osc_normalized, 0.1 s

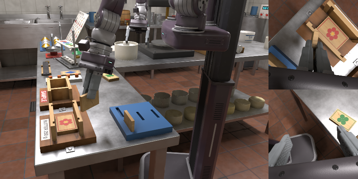R 278 -66 186, 7 68 -73, 100 -8 2, 94. L 393 524 131, 20 35 -91, 86 -51 0, 9. Base. Camera 231 1138 413, 4 -92 -39, -100 -6 3

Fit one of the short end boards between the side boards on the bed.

[0.000, 0.004, 0.000, 0.000, 0.000, 0.000, -1.00, 0.027, 0.030, 0.004, 0.004, -0.007, -0.071, 1.00, 0.000, 0.000, 0.000]
